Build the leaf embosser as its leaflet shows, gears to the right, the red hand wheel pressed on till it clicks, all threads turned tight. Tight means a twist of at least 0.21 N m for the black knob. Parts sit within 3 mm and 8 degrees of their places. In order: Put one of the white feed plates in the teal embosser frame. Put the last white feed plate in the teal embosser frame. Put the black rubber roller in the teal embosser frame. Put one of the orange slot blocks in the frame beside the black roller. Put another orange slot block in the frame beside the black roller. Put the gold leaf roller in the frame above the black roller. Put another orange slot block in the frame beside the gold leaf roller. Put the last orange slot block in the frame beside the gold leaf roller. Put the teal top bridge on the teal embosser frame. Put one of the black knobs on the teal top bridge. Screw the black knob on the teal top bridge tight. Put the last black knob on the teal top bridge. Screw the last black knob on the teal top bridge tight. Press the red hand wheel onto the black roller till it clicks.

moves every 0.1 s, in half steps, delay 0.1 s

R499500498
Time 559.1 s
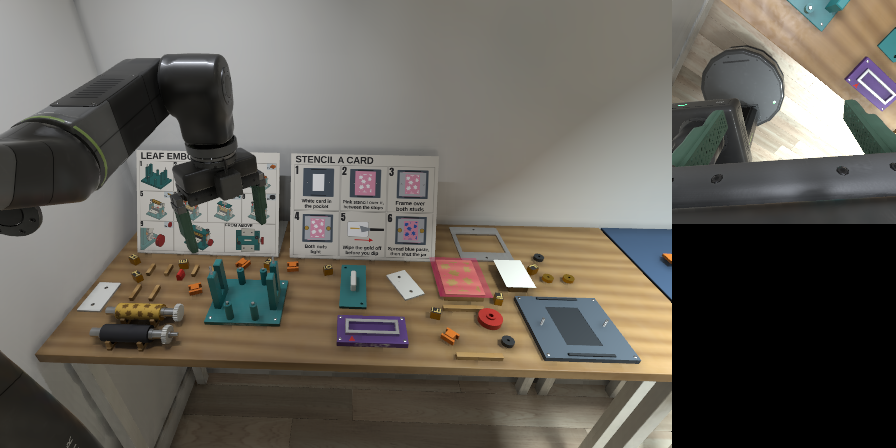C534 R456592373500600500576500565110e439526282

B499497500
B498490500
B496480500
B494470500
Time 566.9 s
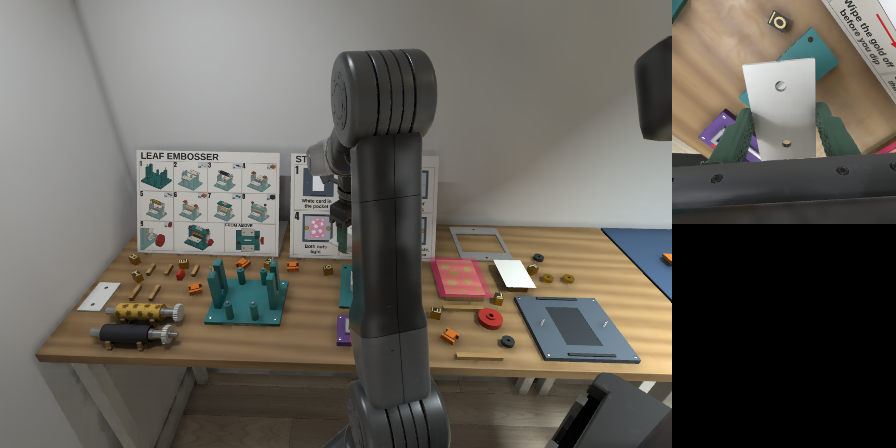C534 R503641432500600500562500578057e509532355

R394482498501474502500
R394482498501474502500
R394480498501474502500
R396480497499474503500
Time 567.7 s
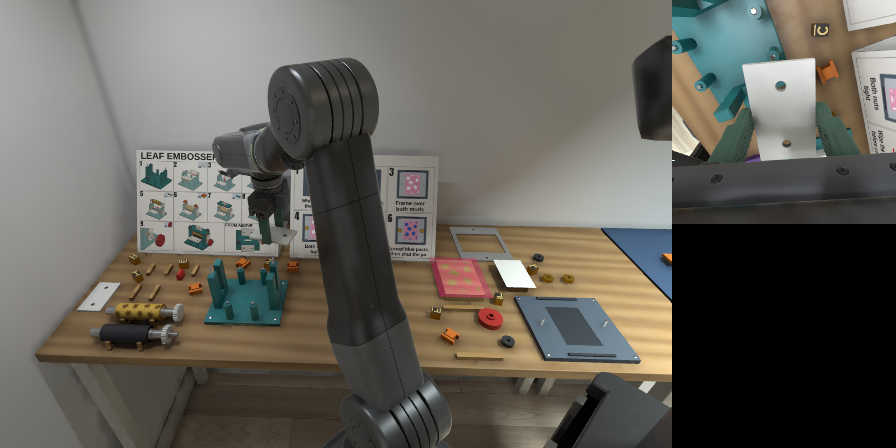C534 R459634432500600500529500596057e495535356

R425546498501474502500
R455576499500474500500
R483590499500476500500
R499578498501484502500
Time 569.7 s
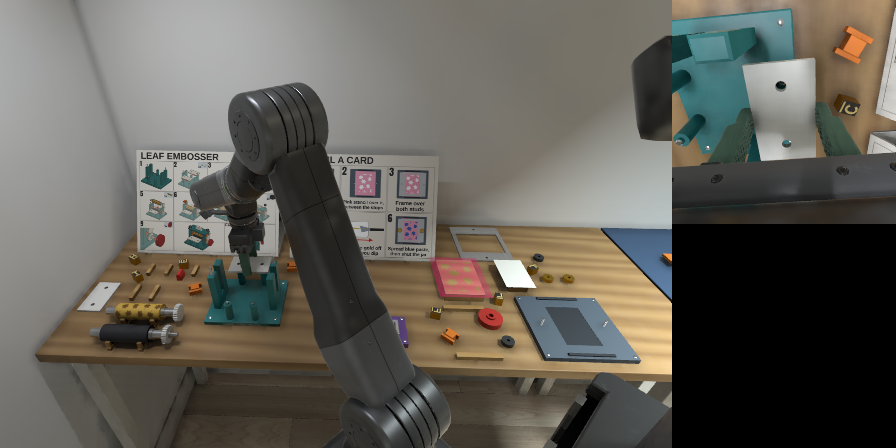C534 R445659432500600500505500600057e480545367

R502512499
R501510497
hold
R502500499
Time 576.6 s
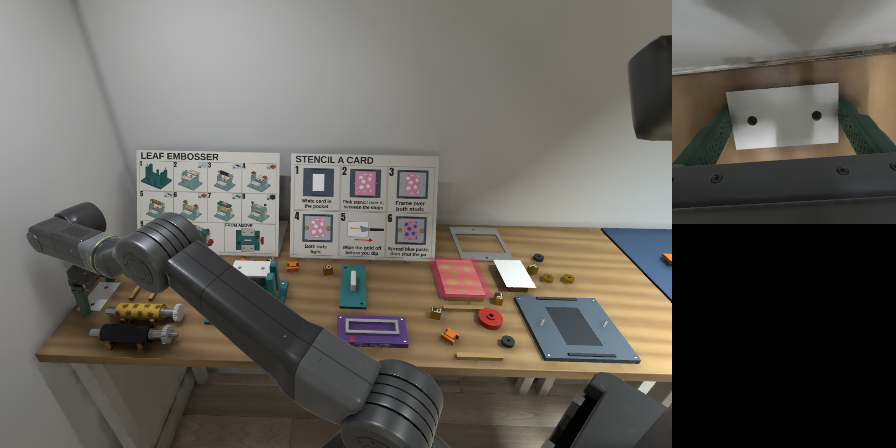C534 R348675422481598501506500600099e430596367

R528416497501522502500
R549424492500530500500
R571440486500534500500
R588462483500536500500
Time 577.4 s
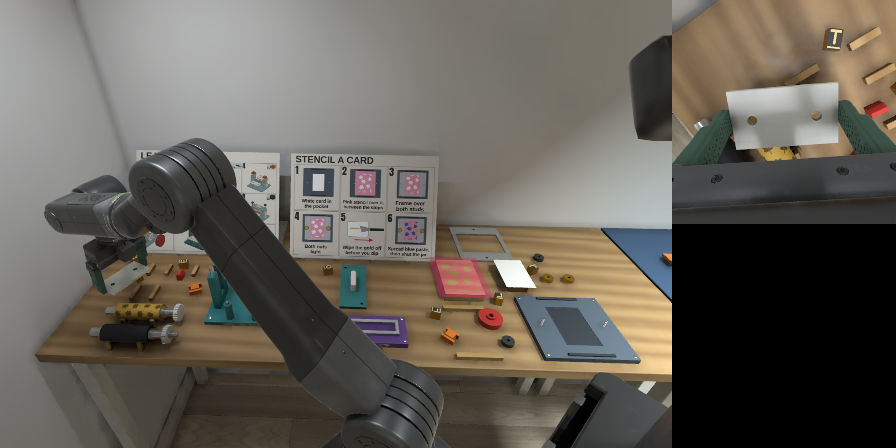C534 R378653414483598510553500585099e453557355

R583482444500534500500
R580484439500534500500
R578484435499536498500
R578484435499536498500
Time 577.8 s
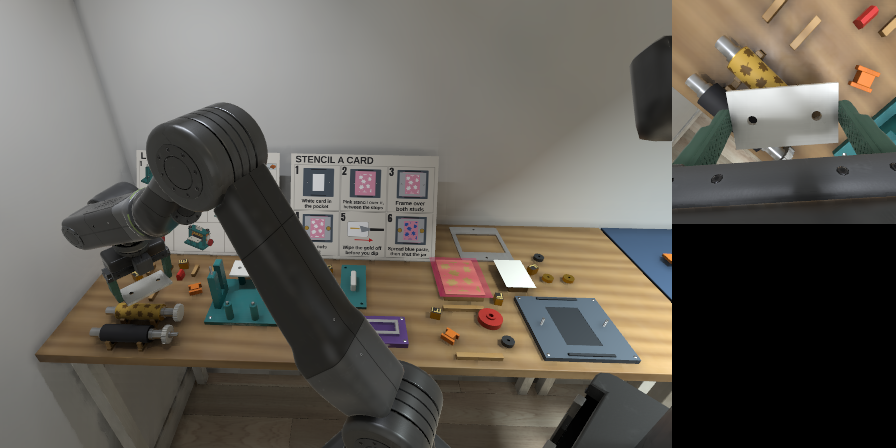C534 R396650401487598514574500567099e467544345

R582482442500534500500
R587482455500534500500
R594482475499536498500
R597482496499536498500
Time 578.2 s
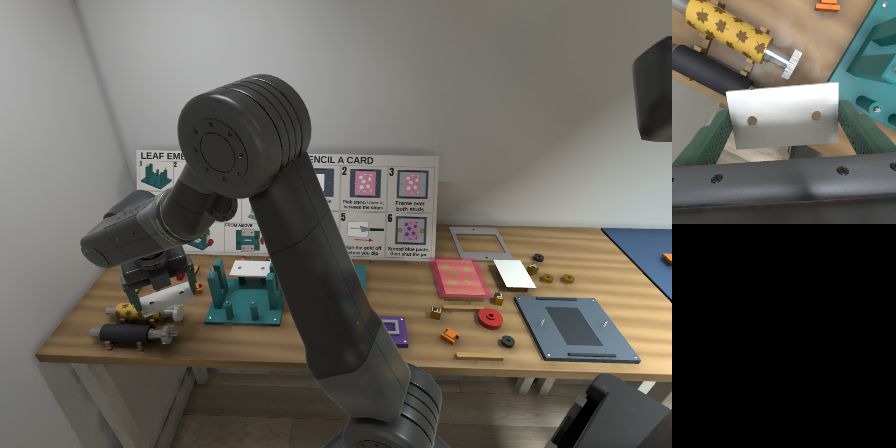C534 R412647392490598517588500548099e477537338

R596482517500536500500
R595484535500536500500
R592492546499536498500
R586506547499534498500
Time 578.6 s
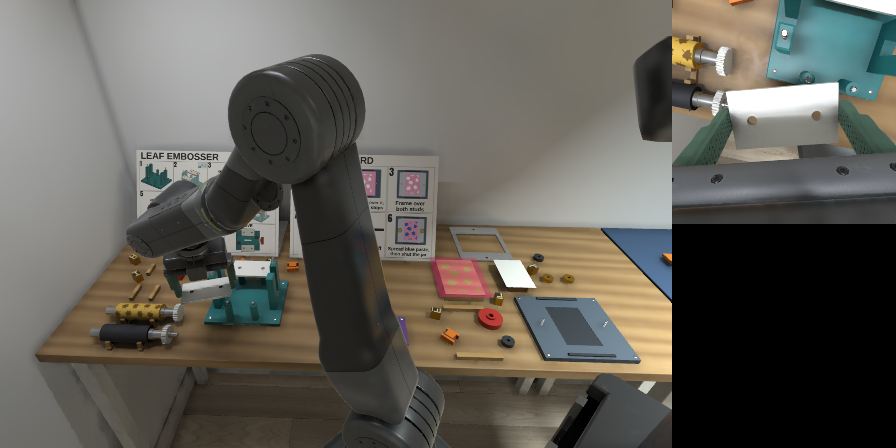C534 R436643398496598518598501518099e492531336

R560538534502534499500
R535564519502532499500
R514566508501520497500
R505550501500508500500
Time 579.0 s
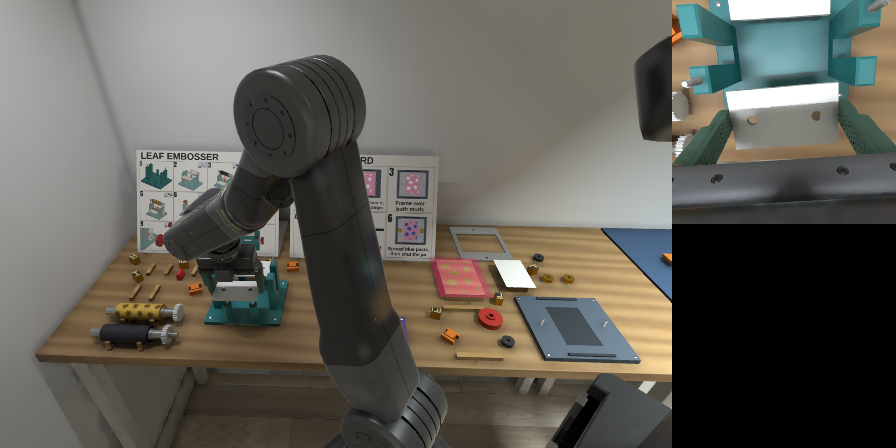C534 R445655403501598519600500496099e488533342

R502526499
hold
hold
hold
hold
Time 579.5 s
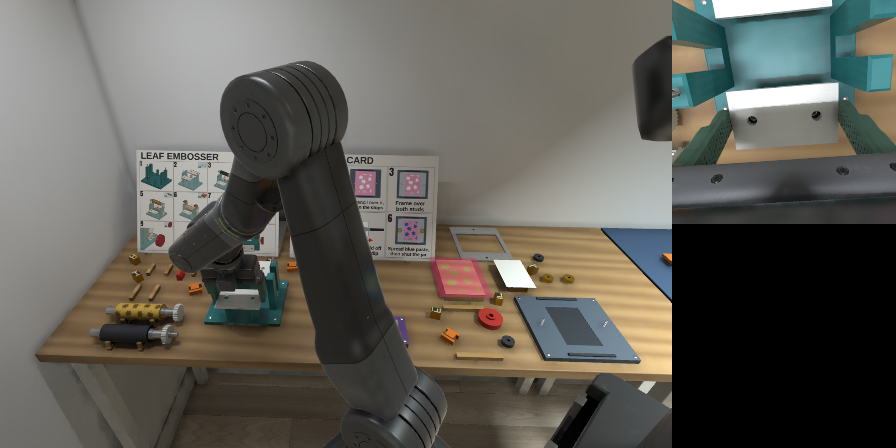C534 R445658403501598519600500495099e486534343

hold
hold
R499500498
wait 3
R502506499
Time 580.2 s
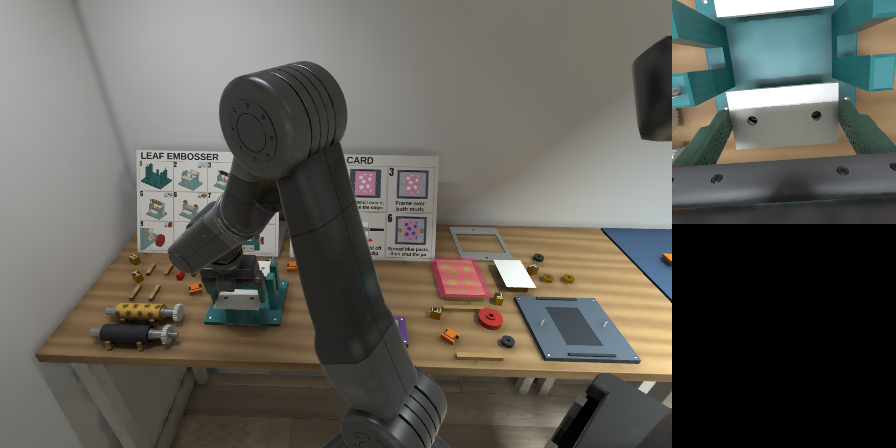C534 R444658403501598519600500496099e486534343

R502512499
R502514499
R502512499
hold
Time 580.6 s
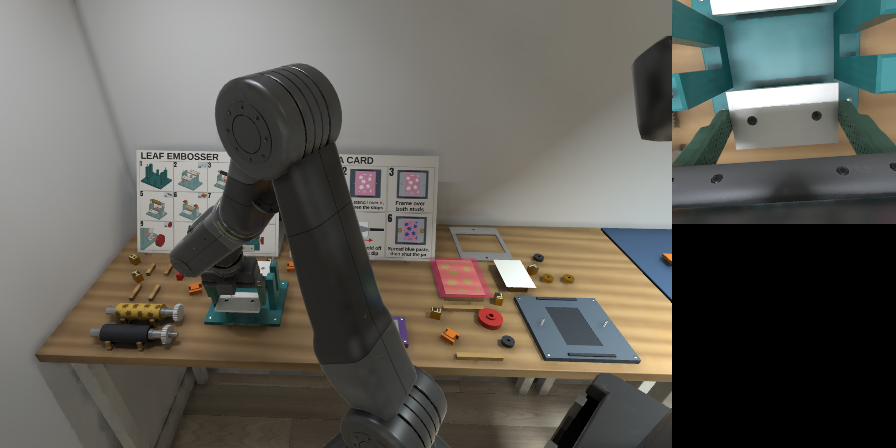C534 R444661403501598519600500496099e485535344

hold
R502500499502500499510
R501500497502500499509
R501500497500500500500
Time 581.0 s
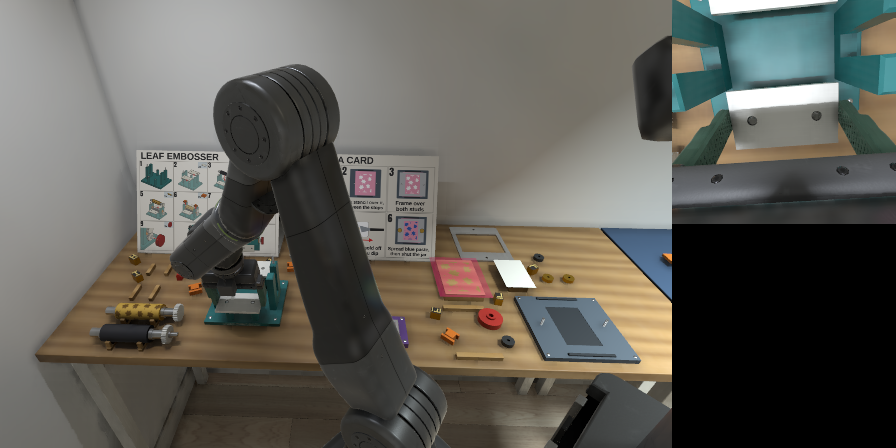C534 R444661403501598520600500496100e484535345

hold
hold
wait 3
R501468497500504500500
R497442490498512501500
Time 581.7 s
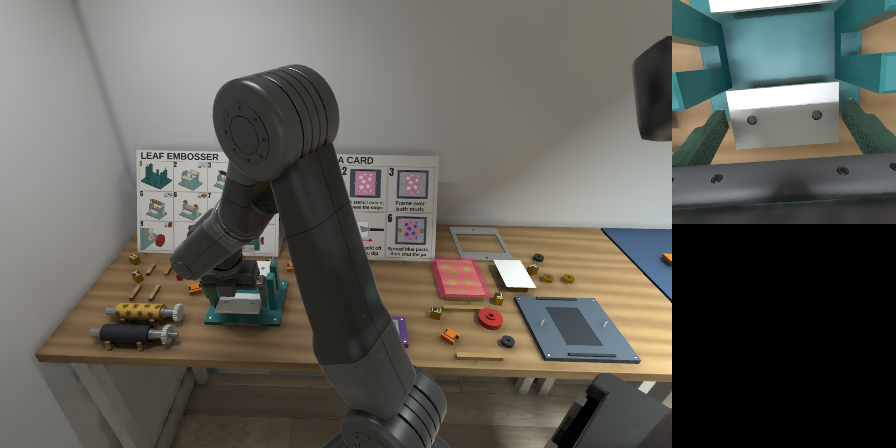C534 R444661403501598519600500496108e484535345

R484444470497524502500
R469462451496532500460
R460476440496536500460
R455482436496536500460
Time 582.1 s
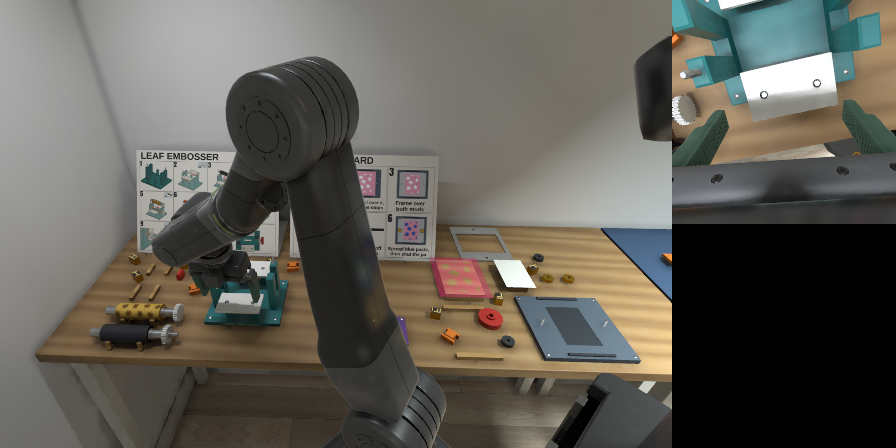C534 R439650395504599517597500476108e488532337

R452484435496536500500
R450484439495538503460
R443484455495538503467
R435480473495536503500
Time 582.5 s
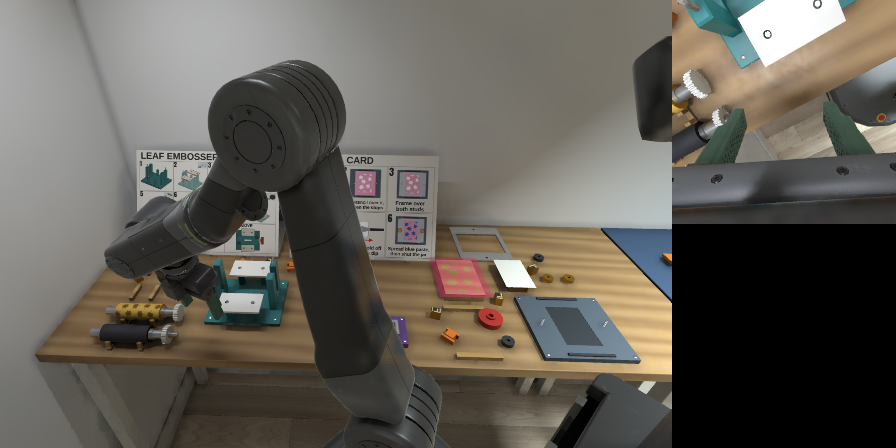C534 R428646382507599512586500449068e484533334

R433480500495536503500
R436480526496536505500
R438482541496536505500
R439480546498538504500
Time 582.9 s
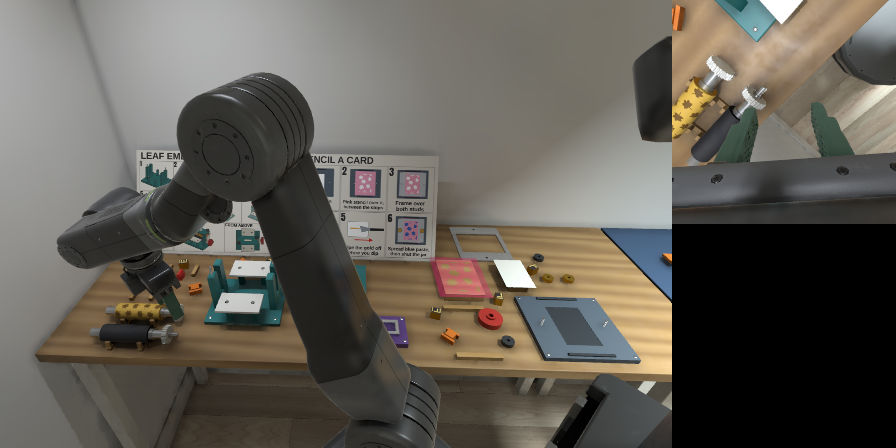C534 R413642383507600507568500427050e475538338

R435480536498538504500
R431478525499536505500
R428480508499536505500
R428486492499536505500
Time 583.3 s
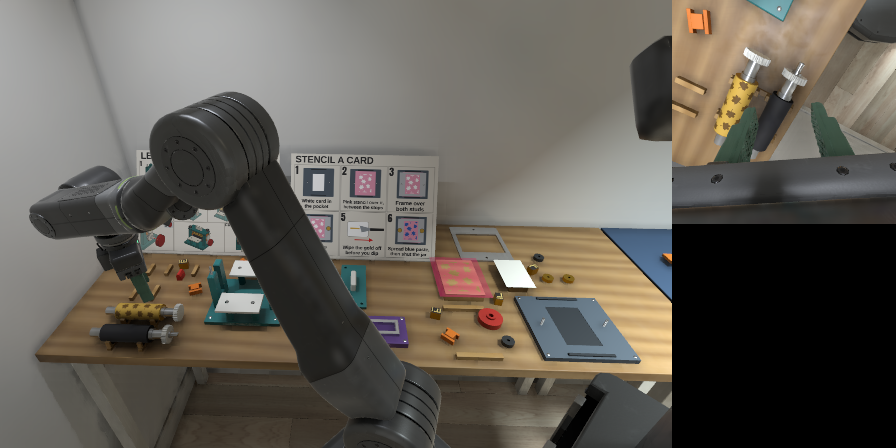C534 R400638390506600503548500412050e467542342

R436510487499536505500
R449538488499536505500
R471562494499536505500
R489570497500536504500
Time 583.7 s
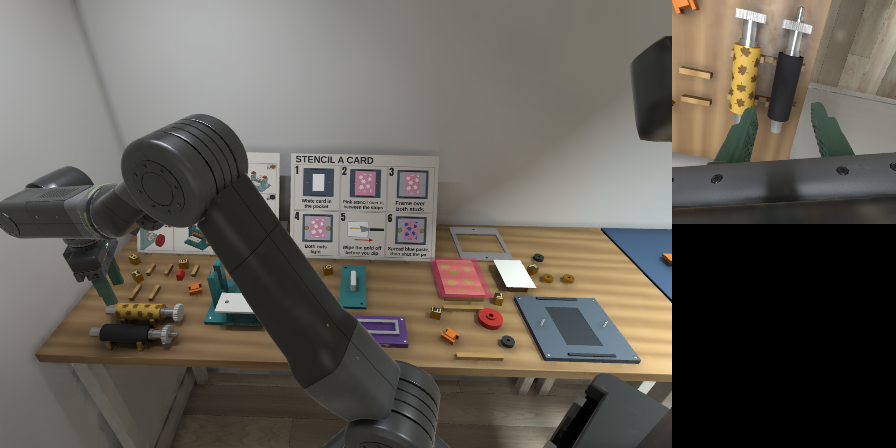C534 R384643388503600500518500402050e456551344

R500564500500532504500
R502550499500524504500
R504526500499512503500
hold
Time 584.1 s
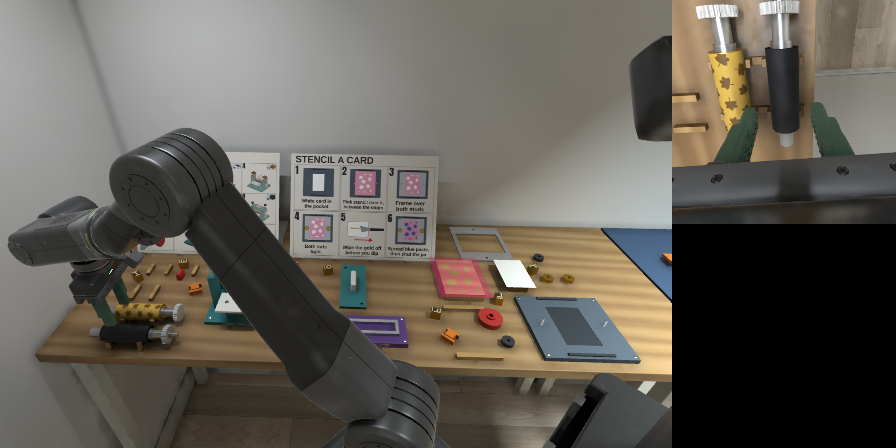C534 R384656388501600500497500400050e453553345

R503498501501500502500
R502498499
hold
R503502501
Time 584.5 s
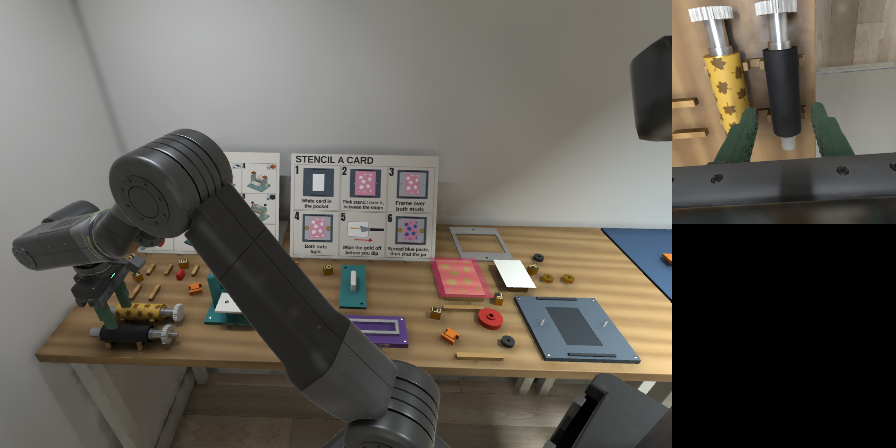C534 R383656388500600500496500400050e453553345

R503524501
R503544498
R503548498
R503542501
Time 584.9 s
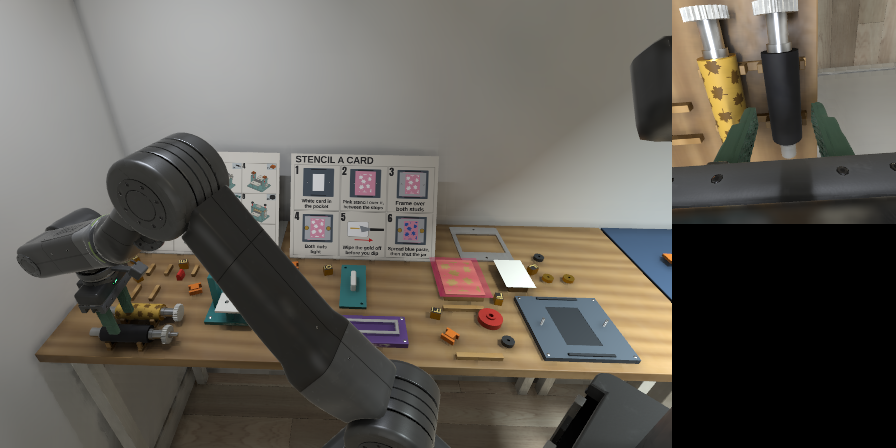C534 R384662388500600500496500400050e451555346

R503538501
R503532501
R502518499
hold
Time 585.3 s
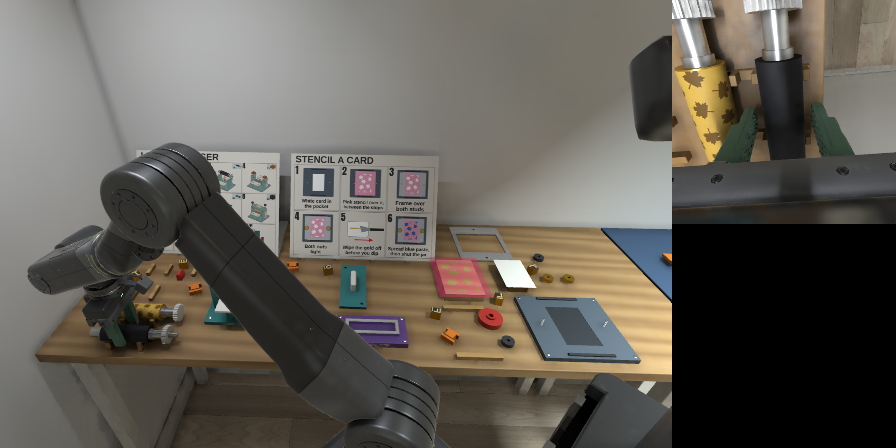C534 R384671388500600500496500400050e448559347

hold
R503496501500500500478
hold
hold
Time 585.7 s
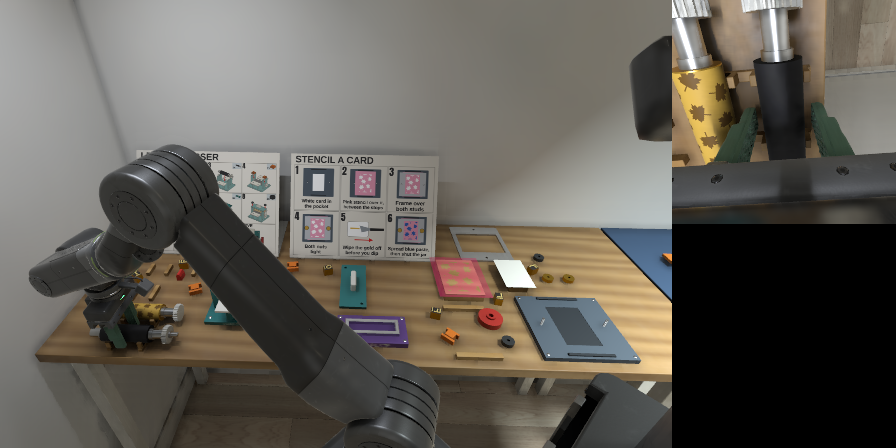C534 R384671388500600500496500400044e447559347

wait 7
R504498500
hold
hold
R504462500
R504426500
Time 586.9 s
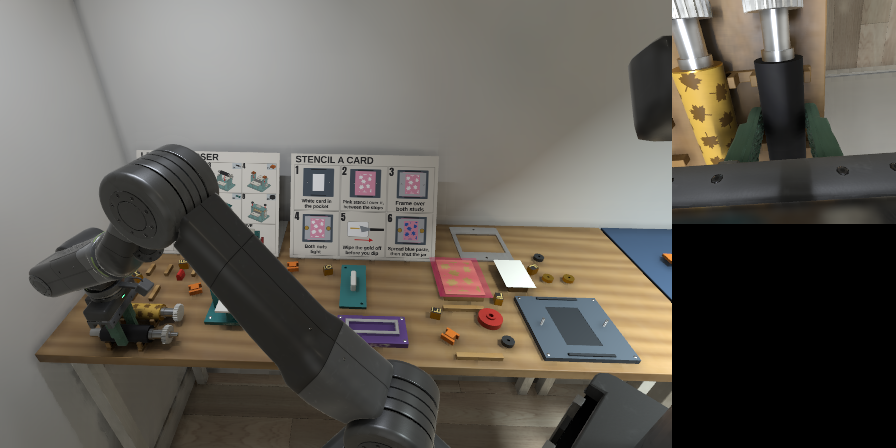C534 R384671388501600500496500400038e448558346

R503398501
R506390503499500503500
R523394512
R548408523
